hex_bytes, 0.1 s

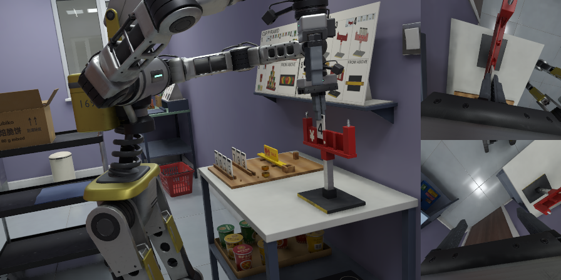R 211 58 805, 0 100 0, 16 0 99, 110. L 314 201 1147, 2 100 -9, -96 0 -29, 4. Base. Camera 465, -2 20 98, 99 11 0

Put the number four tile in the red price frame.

8008008008008008000007FA7FE851800800800FF0800800800
